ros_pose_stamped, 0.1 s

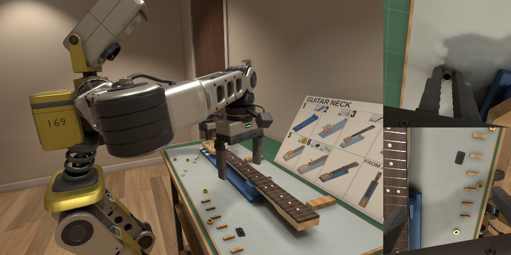R 338 -389 163, -1 0 -100, -98 -19 1, 110. L 544 165 22, 1 1 -100, -13 -99 -1, 15. Base. Camera 39 -797 402, 38 89 -26, 91 -41 -8
right_pose: {position: {x: 0.3378, y: -0.3886, z: 0.1633}, orientation: {x: 0.770, y: -0.638, z: -0.001, w: 0.004}}
right_gripper: {position: 0.1100}
left_pose: {position: {x: 0.5438, y: 0.1646, z: 0.0222}, orientation: {x: -0.998, y: 0.068, z: -0.002, w: 0.003}}
left_gripper: {position: 0.0149}
base: {forward: 0.0000, left: 0.0000, turn_left: 0.000}

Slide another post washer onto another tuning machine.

left_pose: {position: {x: 0.5438, y: 0.1646, z: 0.0432}, orientation: {x: -0.998, y: 0.067, z: -0.002, w: 0.003}}
left_gripper: {position: 0.0000}
base: {forward: 0.0000, left: -0.0001, turn_left: 0.000}
